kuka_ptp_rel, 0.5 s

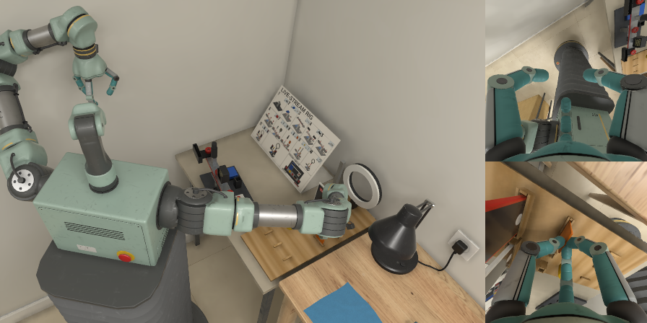R joints 67 80 -103 75 -101 63 27, 347 -627 75, 0 0 -100, -64 76 0, 1, tips 0 -11 146, 7 5 146, -6 4 146. L joints 124 38 -79 107 -108 143 -23, 364 169 571, -1 0 -100, 69 -72 -1, 59, tips 0 38 139, 32 -19 139, -32 -19 139. Torso joints 493. Base. Camera -520 -392 1340, 68 7 -73, 17 -98 6

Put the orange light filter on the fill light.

R: PTP_REL {A1 7.55, A2 4.11, A3 4.04, A4 14.58, A5 -11.92, A6 13.81, A7 8.65}
R: GRIP(0.0)
R: SET_index({index_x 1.1, index_y 0.2, index_z 0.2})
R: SET_middle({middle_x -1.1, middle_y -1.5, middle_z 0.1})
L: PTP_REL {A1 -0.01, A2 0.03, A3 -0.07, A4 -0.06, A5 -0.03, A6 -0.02, A7 -0.11}
L: GRIP(59.3)
